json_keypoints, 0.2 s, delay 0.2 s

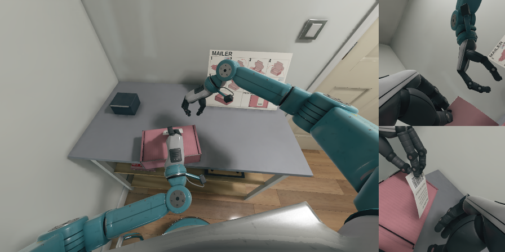R 541 -115 146, 0 4 -100, 22 97 4, 23, tips 15 28 124, 21 66 126, 4 66 125. L 437 -13 161, 89 6 -46, -46 7 -88, 0, tips 15 -40 124, 21 -51 125, 4 -51 125. Base. Camera 134 -15 580, 61 -12 -78, -19 -98 0
{"right": {"points": [540.2, -119.1, 265.4, 535.9, -135.7, 144.7, 545.4, -93.7, 146.3], "thumb": [14.9, 27.8, 124.4], "index": [21.3, 66.0, 125.5], "middle": [3.8, 65.9, 125.2]}, "left": {"points": [330.8, -20.6, 215.6, 432.6, -12.5, 151.9, 441.8, -13.9, 169.6], "thumb": [14.9, -40.1, 123.8], "index": [20.8, -50.9, 124.7], "middle": [3.9, -50.5, 125.0]}, "base": [0.0, 0.0, 0.000]}

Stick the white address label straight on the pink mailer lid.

{"right": {"points": [528.8, -94.4, 260.8, 525.0, -111.1, 140.1, 534.5, -69.1, 141.7], "thumb": [14.8, 27.6, 124.5], "middle": [3.8, 65.5, 125.3]}, "left": {"points": [323.1, -20.0, 195.3, 424.9, -11.9, 131.5, 434.1, -13.3, 149.2], "thumb": [16.7, -52.4, 119.4], "index": [20.9, -45.0, 122.7], "middle": [4.1, -45.5, 122.9]}, "base": [-0.1, 0.0, 0.000]}
